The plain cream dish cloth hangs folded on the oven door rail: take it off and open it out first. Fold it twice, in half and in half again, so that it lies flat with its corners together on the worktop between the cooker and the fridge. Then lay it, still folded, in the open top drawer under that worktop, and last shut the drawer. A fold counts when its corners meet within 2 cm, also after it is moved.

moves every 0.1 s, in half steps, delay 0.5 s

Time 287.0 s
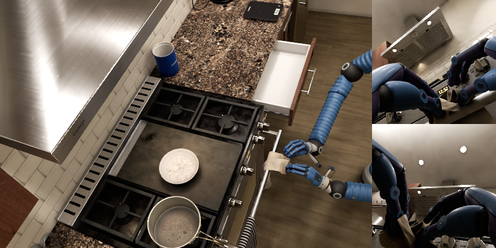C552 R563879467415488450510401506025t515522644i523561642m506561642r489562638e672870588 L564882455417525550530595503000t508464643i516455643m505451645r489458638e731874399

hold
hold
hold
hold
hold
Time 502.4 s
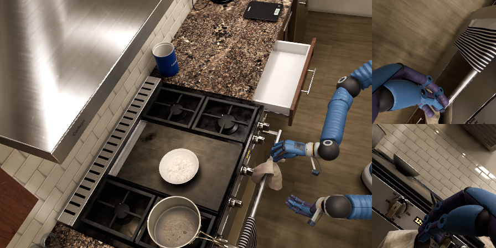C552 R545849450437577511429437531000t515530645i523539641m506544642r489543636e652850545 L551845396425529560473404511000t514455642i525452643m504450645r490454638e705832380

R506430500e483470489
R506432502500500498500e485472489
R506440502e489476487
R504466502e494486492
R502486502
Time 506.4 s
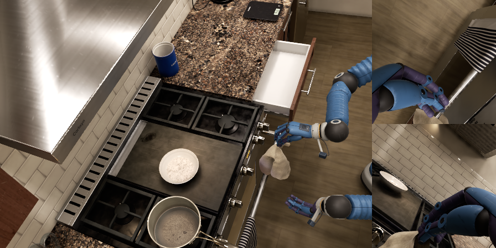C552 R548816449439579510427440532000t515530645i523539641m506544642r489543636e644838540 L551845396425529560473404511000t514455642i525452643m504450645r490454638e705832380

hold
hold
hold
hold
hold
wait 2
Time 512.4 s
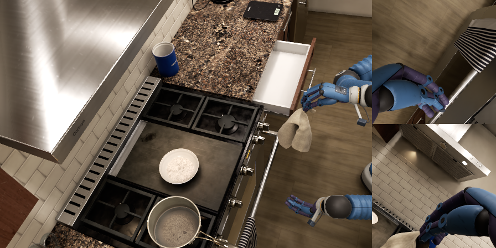C552 R570759448430570514435429529000t514532645i521540642m506545643r490539636e639819526 L551845396425529560473404511000t514455642i526452644m504450645r490454638e705832380

hold
hold
hold
R502496504
hold
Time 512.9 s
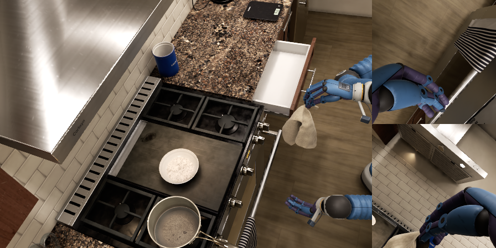C552 R572755448429569515436428528000t514532645i521540642m506545643r490539636e639818524 L551845396425529560473404511000t514455642i526452644m504450645r490454638e705832380

hold
hold
hold
hold
hold
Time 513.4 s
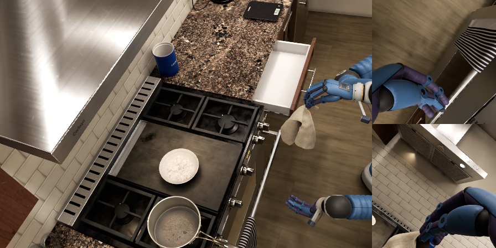C552 R572755448429569515436428528000t514532645i521540642m506545643r490539636e639818524 L551845396425529560473404511000t514455642i526452644m504450645r490454638e705832380

hold
Lm500503499
hold
hold
hold
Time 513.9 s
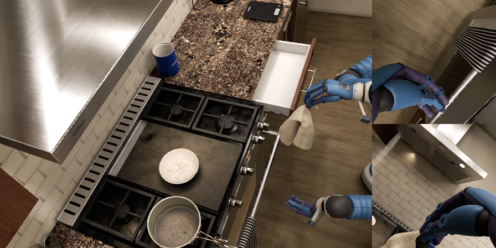C552 R572755448429569515436428528000t514532645i521540642m506545643r490539636e639818524 L551845396425529560473404511000t514455642i526452644m504450645r490454638e705832380

hold
hold
hold
hold
hold
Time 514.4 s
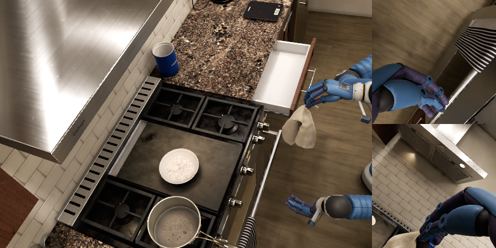C552 R572755448429569515436428528000t514532645i521540642m506545643r490539636e639818524 L551845396425529560473404511000t514456642i526452644m504450645r490454638e705832380

hold
hold
Li499502499
hold
hold
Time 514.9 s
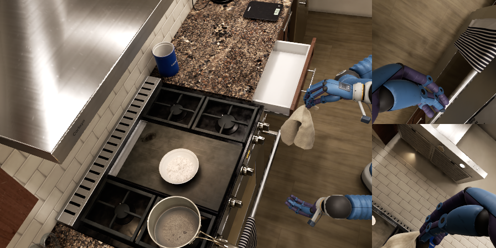C552 R572755448429569515436428528000t514532645i521540642m506545643r490539636e639818524 L551845396425529560473404511000t514456642i526452644m504450645r490454638e705832380

hold
hold
hold
hold
hold
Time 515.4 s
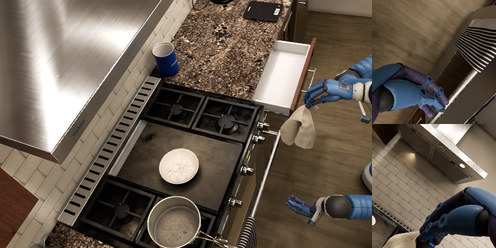C552 R572755448429569515436428528000t514532645i521540642m506545643r490539636e639818524 L551845396425529560473404511000t514456642i525452643m504450645r490454638e705832380

hold
hold
hold
hold
hold
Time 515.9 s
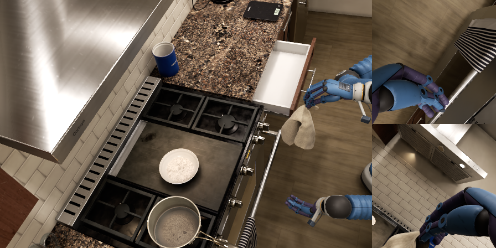C552 R572755448429569515436428528000t514532645i521540642m506545643r490539636e639818524 L551845396425529560473404511000t514456642i525452643m504450645r490454638e705832380

Lm501502499
hold
hold
Lm500503498
hold
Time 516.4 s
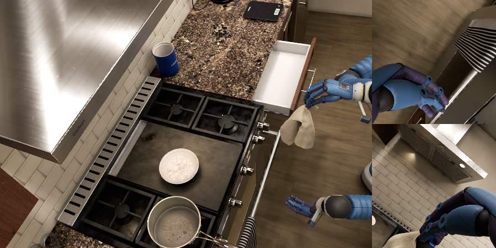C552 R572755448429569515436428528000t514532645i521540642m506545643r490539636e639818524 L551845396425529560473404511000t514456642i525452643m504450645r490454638e705832380

hold
Li499502500m500502499
hold
hold
hold
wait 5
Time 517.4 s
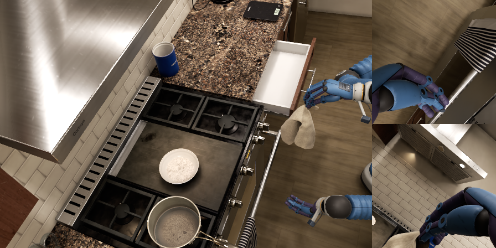C552 R572755448429569515436428528000t514532645i521540642m506545643r490539636e639818524 L551845396425529560473404511000t514456642i525452644m504450645r490454638e705832380

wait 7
Lt499512497
hold
hold
hold
Li500502499
hold
hold
hold
hold
hold
hold
L526494491495510522500i500502499m499502499
L547492482490518545500e572564462
L559498481487522553500t498515498i499500500m499500500r500498500e586574462
R504494500 L560496493487522553500t498512498i499502500m501503500r500501500
L562500503485520553500t498516498i499499499m500500499r500498500
R500498504 L565496513483520553500t499512498i499502499m501503499r500501500
L571492520483518555500t499515498i500499500m501499499r500497500
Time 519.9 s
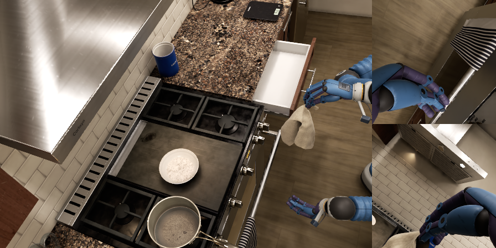C552 R572755448429569515436429528000t514532645i521540642m506545643r490539636e639817524 L554845395425522562484402515000t515455642i527453644m503450645r490454638e708835378

L574488530483516555500t499512498i499502500m501503499r500501500
R502496504 L576488538483514555500t499516498i499499499m501499499r500498500
L576482546483512557500t498512497i499503499m500503499r500502500
L575478552485506557500t498515498i500500499m500500499r500498500e574560528
L569472557487500557500t498512498i499503500m500503499r500502500e566558539
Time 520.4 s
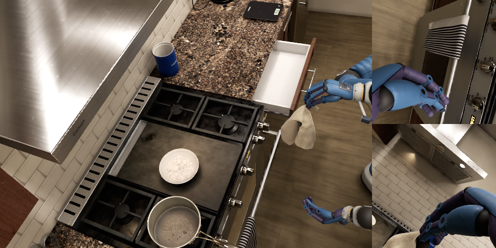C552 R572755448429569515436428528000t514532645i521540642m506545643r490539636e639818524 L571843395434498575534410528000t515455642i526452644m503450645r490453638e731854371

L561468559487494557500t499516498i499499500m501500499r500498500e555562557
L551466559489488557500t499512497i499503499m500503499r500502500
L539464556493480554500t499516498i500499499m500500499r500498500
L529464553495470550500t498512497i499503499m500503499r500502500
L518470547496462542500t498516498i499500500m501500499r500498500
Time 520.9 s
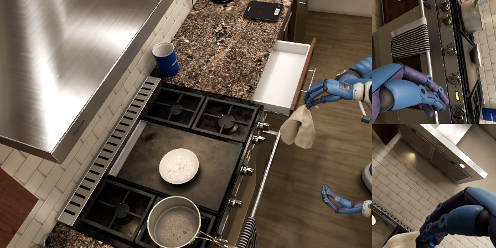C552 R572755448429569515436428528000t514532645i521540642m506545643r490539636e639818525 L591838407447480582575444535000t515456642i526451643m504450644r490452638e753872374

L508474540498456534500t498513498i499503500m501503500r500501500
L502480532499456524500t498517498i500499499m500499499r500497500
L497490526501458516500t498520498i500496499m500496499r500494500e483536673
L495496522501464510500t498523498i501491500m500492499r500491500e483520647
L497496512500478504500t498525498i501491500m500490500r500490500e490506573
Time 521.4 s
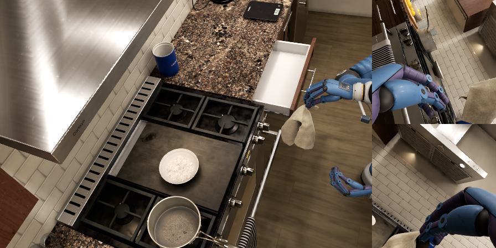C552 R572755448429569515436428528000t514532645i521540642m506545643r490539636e639818525 L602829420446463575583488554000t515455642i526451644m504450644r490453638e765887393

Lt499525498i500490500m501490500r500490500e496500506
Lt499524498i499490499m501490499r500489500
R504496498 Lt499523498i498490499m501491499r500489500e501498476
Li498492500m500492500r500491500
Lt499513498m500496500r500495500e501496478
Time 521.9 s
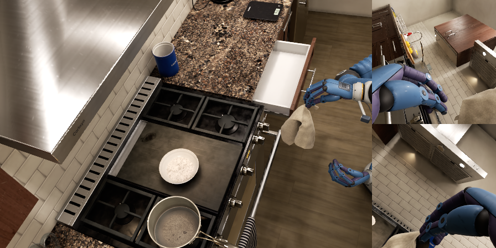C552 R572755449429569515436429528000t514532645i521540642m506545643r490539636e639818524 L601826426429454553560502580003t515462643i526444643m505444643r490445638e763898433

Lt500508499i499498500
L502496502t500506499e499498482
Lt500504499e499498482
hold
Le497498486
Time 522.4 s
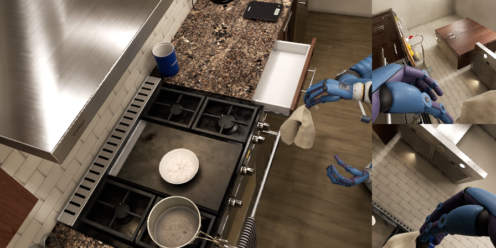C552 R572755448429569515436428528000t514532645i521540642m506545643r490539636e639818524 L601826425429454552558501581040t515483644i524430643m506429643r490429638e764898432

Lt500502500
Lt500501500e497498486
hold
Le499496486
hold
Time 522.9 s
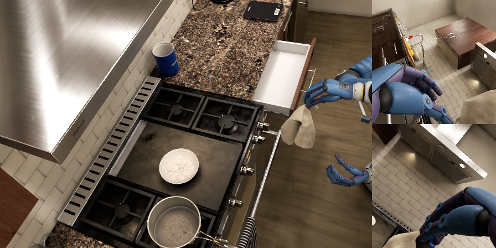C552 R572755448429569515436428528000t514532645i521540642m506545643r490539636e639817524 L601826425428454552558501581045t515488644i523429642m506428642r490428638e764897429

Le497496484
hold
Le499496482
Le499496478
Le499496478
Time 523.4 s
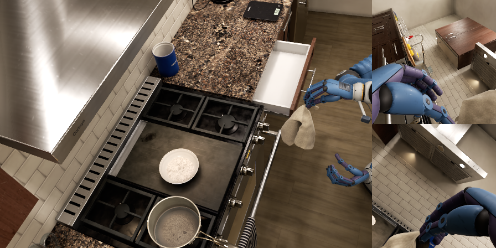C552 R572755448429569515436428528000t514532645i521540642m506545643r490539636e639818524 L601826425428454552558501581046t515489644i523429642m506428642r490428638e764897426

L500502506500488498500t500502500i500498500m500498500r500498500e497504524
L497510514500466494500e491514607
L495512516500462494500e488514625
L499506512500478496500
R500496502
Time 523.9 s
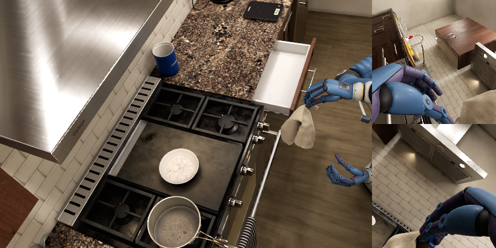C552 R572755448429569515436428528000t514532645i521540642m506545643r490539636e639818524 L601826425428454552558501581046t515489644i523429642m506428642r490428638e765896421

hold
L502498498
hold
hold
hold
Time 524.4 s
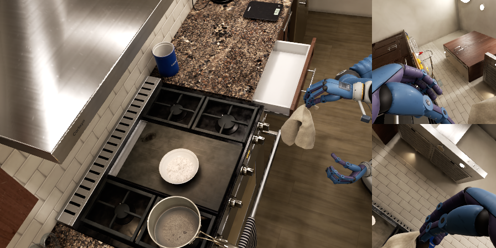C552 R572755449429569515436429528000t514532645i521540642m506545643r490539636e639818524 L600828427417457536540500592050t515491644i523427642m506426643r490426638e764898436

hold
hold
hold
hold
hold
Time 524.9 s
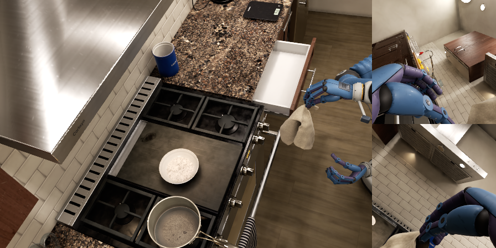C552 R572755448429569515436428528000t514532645i521540642m506545643r490539636e639818524 L599829427417457536540500591050t515491644i523427642m506426643r490426638e764899437

hold
hold
hold
hold
hold
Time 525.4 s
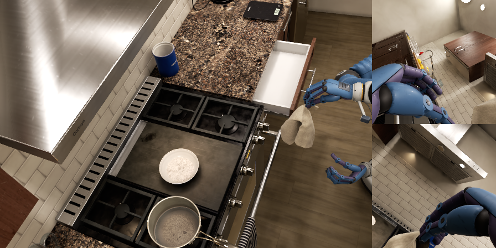C552 R572755448429569515436428528000t514532645i521540642m506545643r490539636e639818524 L599829427417457536540500591050t515491644i523427642m506426643r490426638e764899437

hold
hold
hold
hold
hold
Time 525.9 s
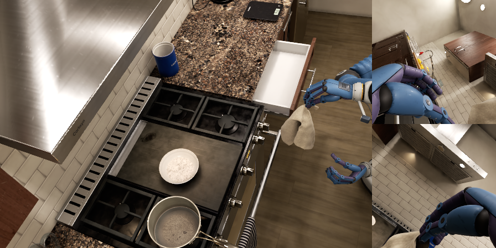C552 R572755448429569515436428528000t514532645i521540642m506545643r490539636e639818524 L599829427417457536540500591050t515491644i523427642m506426643r490426638e764899437

hold
hold
hold
hold
hold
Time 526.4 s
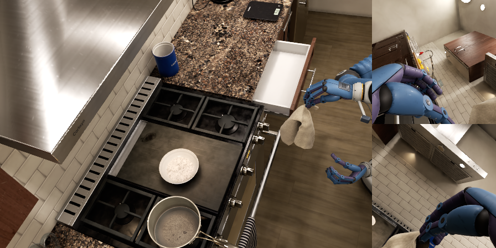C552 R572755448429569515436428528000t514532645i521540642m506545643r490539636e639818524 L599829427417457536540500591050t515491644i523427642m506426643r490426638e764899437

hold
hold
hold
hold
hold
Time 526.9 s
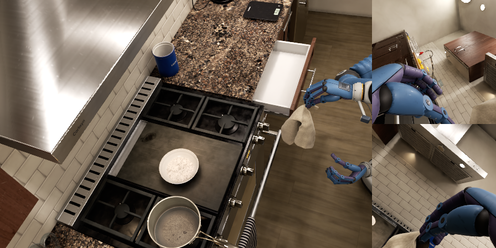C552 R572755448429569515436428528000t514532645i521540642m506545643r490539636e639818524 L599829427417457536540500591050t515491644i523427642m506426643r490426638e764899437

hold
hold
hold
hold
hold
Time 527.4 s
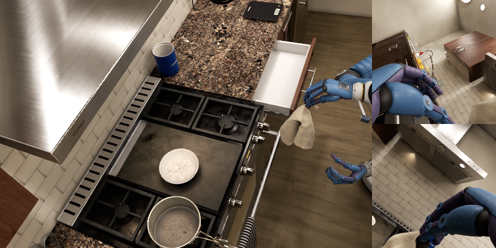C552 R572755448429569515436428528000t514532645i521540642m506545643r490539636e639818524 L599829427417457536540500591050t515491644i523427642m506426643r490426638e764899437

hold
hold
hold
hold
hold
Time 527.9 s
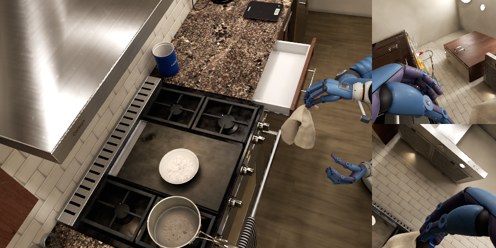C552 R572755448429569515436428528000t514532645i521540642m506545643r490539636e639818524 L599829427417457536540500591050t515491644i523427642m506426643r490426638e764899437

hold
hold
hold
hold
hold
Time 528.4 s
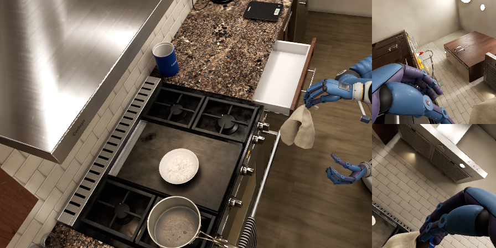C552 R572755448429569515436428528000t514532645i521540642m506545643r490539636e639818524 L599829427417457536540500591050t515491644i523427642m506426643r490426638e764899437

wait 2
R492498492 L509504522508520502500e510500469
R477500483 L516516543516542501500t500499500i500501500m500501500r500501500e522498427
R473502477 L518526547522550499500e525494411
R473502477 L518530543524550499500e519488409
R473500479 L520530539526548499500t500499500m500501500r500501500e515484411
R473500481 L520530533528548497500t500499500i500501500
R473500481 L519524527530544496500
R473500479 L519520519534542498500t500499500i500501500m500501500r500501500e502478428
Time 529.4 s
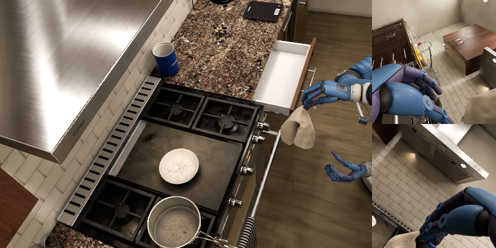C552 R569755447429569515436429528000t514532645i521540642m506545643r490539636e639817523 L601830432424454545553495584049t515491644i523427642m506426643r490426638e767898430

R473502481 L515516515538538498500e495476436
R475500483 L508510508542534498500t500499500i500501500m500501500r500501500e487476445
R486498491 L498502504544530498500t500499500r500501500e478478461
L490498505546528498500t500499500i500501500m500501500r500501500
L478492505548524498500t500499500i500501500r500501500e459484488
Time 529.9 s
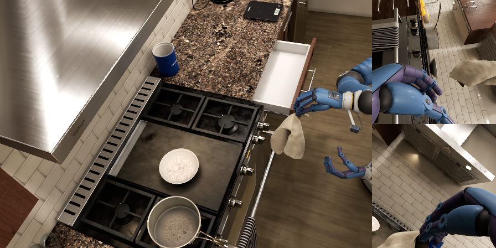C552 R562756441430569515436429528000t514532645i521540642m506545643r490539636e639814519 L606838441444443560581477554047t515489644i523428642m506428642r490427638e772895408

L468488504550520497500t500499500i500501500m500501500r500501500e452484498
R500496504 L460484504550516497500i500501500m500501500e444486511
L452484504550514497500t500499500i500501500m500501500r500501500e441488521
L444486507552510497500e436490533
L438486511552508495500t500499500i500501500m500501500r500501500e430488542
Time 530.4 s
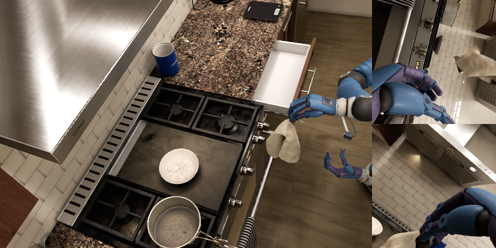C552 R556757436429569515436428528000t514532645i521540642m506545643r490539636e640811516 L609840443462419546592462510044t515488644i523429642m506429642r490429638e769890397

L433488515554506493500r500501500e429488552
L429490518554506493500t500499500i500501500m500501500r500501500e427486560
L425494522554502491500e427484570
L427498524549500487500e433482569
L455498516530500490500
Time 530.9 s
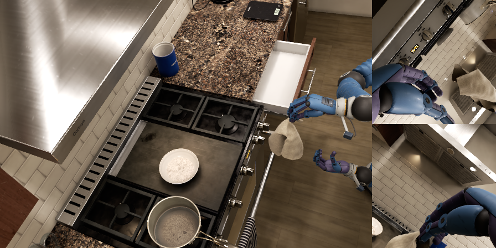C552 R556757436429569515436428528000t514532645i521540642m506545643r490539636e640812516 L597837441465407508591464477041t515486644i523431642m506431642r490430638e754887401

hold
L502496500502500500500
R504496498
R504496500
hold
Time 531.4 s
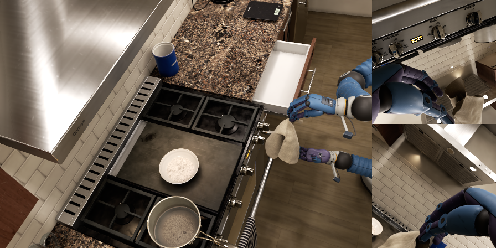C552 R555757436429569515436428528000t514532645i521540642m506545643r490539636e640811516 L577836444459416465587474459038t515485644i523432642m506432642r490431637e736883417

L502496502
hold
hold
hold
hold
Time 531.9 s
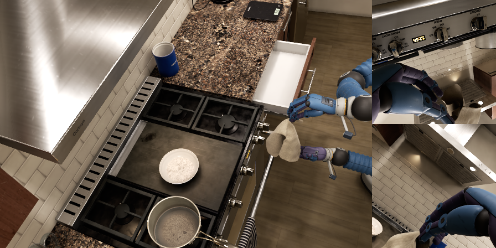C552 R556757436429569515436428528000t514532645i521540642m506545643r490539636e640812516 L575836444457418461587475458038t515485644i523432642m506432642r490431638e734883419

hold
hold
hold
hold
L492482492t500498500i500502500m500502500r500502500e483484481
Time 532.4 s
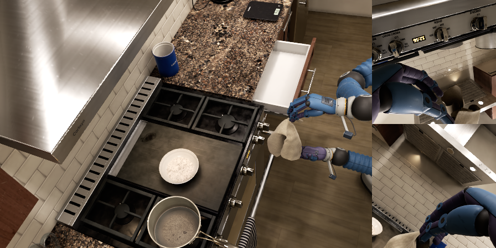C552 R556757436429569515436428528000t514532645i521540642m506545643r490539636e640812516 L575836444457418462587475458038t515485644i523432642m506432642r490431638e734883419

L483468485t500497500m500501499r500504500e470472465
L479462481t500491501i499505499m500503499e466466460
L481464483t500498500i500503500m500503500e468464460
L483466485t500497500m500501500e470464459
L487468489t500494500i500504499m500502500r500501500e472466463
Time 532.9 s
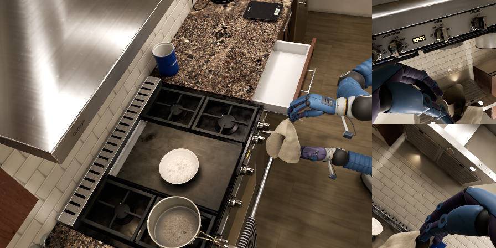C552 R556757436429569515436428528000t514532645i521540642m506545643r490539636e640812516 L575836444457418462587475458038t515485644i523432642m506432642r490431638e734883419

L487470489t500501500i500501500m500499500e479474477
L487470489t500502499m500501500r500501500e482482491
L490470491t500504500m500501501
L490472493
L494480494
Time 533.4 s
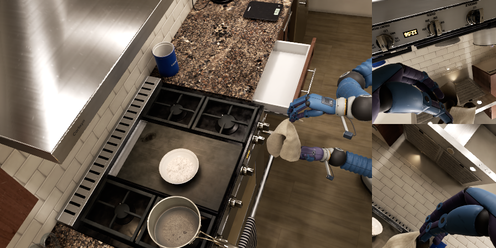C552 R556757436429569515436428528000t514532645i521540642m506545643r490539636e640812516 L569828440458418462587475458029t515480645i523437642m506435642r490435637e727875409

hold
hold
hold
hold
hold
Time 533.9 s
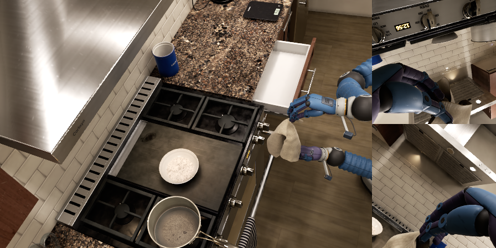C552 R556757436429569515436428528000t514532645i521540642m506545643r490539636e640812516 L566822437457418462587475458028t515479645i523438642m506436642r490436637e723871406

hold
hold
hold
hold
hold
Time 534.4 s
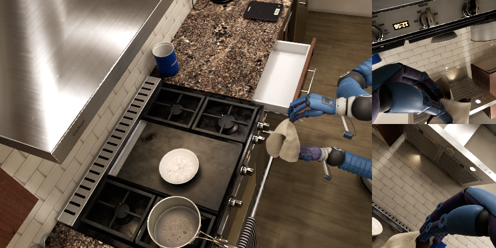C552 R556757436429569515436428528000t514532645i521540642m506545643r490539636e640812516 L565821436457418462587475458028t515480645i523438642m506437643r490436637e723870406

hold
hold
hold
hold
hold
hold
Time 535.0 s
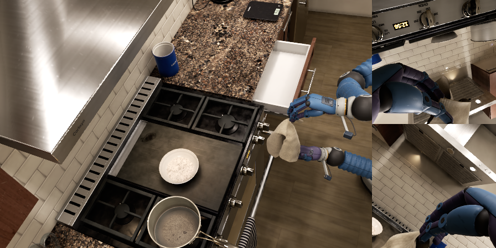C552 R556757436429569515436428528000t514532645i521540642m506545643r490539636e640812516 L565821436457418462587475458028t515480645i523438642m506437643r490436637e723870406

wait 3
Lt500499500i500502500m500503500r500502500
Lt500500499i500501500m500501500r500504500
Lt500495500i500503499m500502499
Lt500499500i500501500m500502500r500501500
Lt500499500i500499500m500501500
Lt500493500i499503499m500502499
Lt500499500i500501500m500502500r500502500
Lt500497500i500504501m500504500r500504500
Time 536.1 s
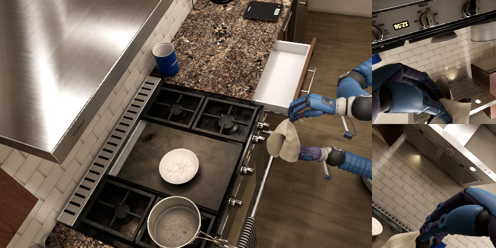C552 R556757436429569515436428528000t514532645i521540642m506545643r490539636e640812516 L565821436457418462587475458026t515480645i523439642m506438643r490438637e723870406

Lt500501500i501500501m500500501
Lt500493500i500502499m500500499r500504500
Lt499500500i500502500m500501500r500501500
Lt500498500i500502500r500502500
Lt500493500i499505499m500504500r500502500
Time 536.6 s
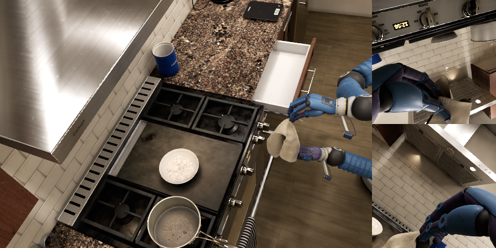C552 R556757436429569515436428528000t514532645i521540642m506545643r490539636e640812516 L565821436457418462587475458018t515474645i523441642m506442642r490441637e723870406

Lt500498499i500502500m500502500
Lt500501500r500502500
Lt500495499i500504499m500503499r500505500
Lt501485499i499508497m500505498
Lt501482498i498509496m500506498
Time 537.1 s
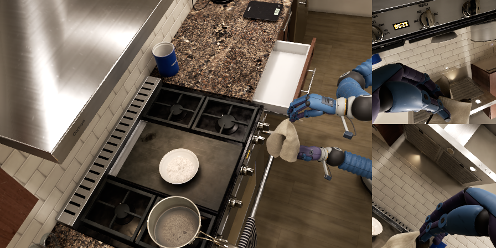C552 R556757436429569515436428528000t514532645i521540642m506545643r490539636e640812516 L565821436457418462587475458013t515472645i523445642m506444642r490445638e723870406

Lt501484498i498509497m500505499r500504500
Lm500505499
Lt502484498i499510497
Li499510496m500505498r500502500
hold
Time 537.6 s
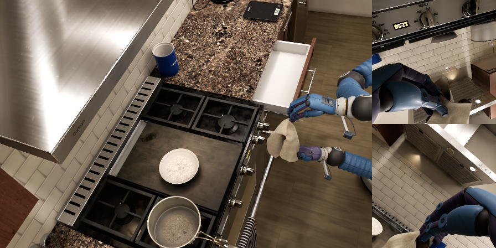C552 R556757436429569515436428528000t514532645i521540642m506545643r490539636e640812516 L565821436457418462587475458000t515464644i523450641m506448641r490450638e723870406

Lt502484497i498510496
hold
Lm500506498
Lt502482497i497511496m500506498r500501500
Lm500506498
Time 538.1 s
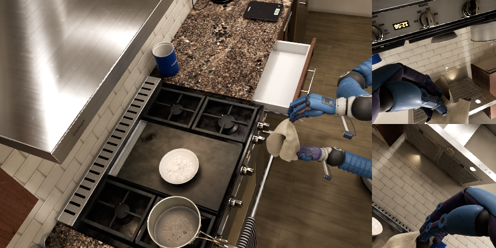C552 R556757436429569515436428528000t514532645i521540642m506545643r490539636e640812516 L565821436457418462587475458000t514462644i523450642m506450641r490455638e723870406

Lm500506498r500502500
Lm500506498
hold
Lm500506498
hold
R502498504 L500492498498502498500i498511496
R507502512500500502500 L493478488488510493500
R509508520 L487468477475516487500t502480498
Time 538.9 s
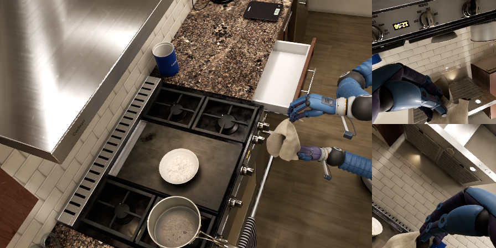C552 R556757436429569515436428528000t514532645i521540642m506545643r490539636e640812516 L565821436457418462587475458000t514463643i523452642m506452641r490457638e723870406

R509510522500500504500 L482470471469518486500t502480497r500501500
R509510522 L481478473469518484500m500507497
R509512524502500502500 L481482473471518481500
R509510526502500502500 L483484473471518479500e495450434
R509510526 L487482475469516480500e489424412
R511510523500500502500 L489480479469516480500e482378383
